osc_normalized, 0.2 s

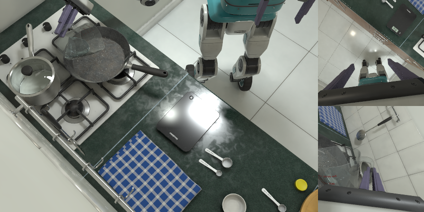R 318 -799 236, 88 -42 -22, -7 -57 82, 10. L 372 -26 326, 0 0 -100, 0 -100 0, 128. Camera 1049 -452 1158, -41 1 -91, 4 100 -1

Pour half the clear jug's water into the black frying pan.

[-0.015, -0.113, 0.045, 0.202, -0.022, -0.003, 1.00, 0.000, 0.000, 0.000, 0.000, 0.000, 0.000, -1.00]
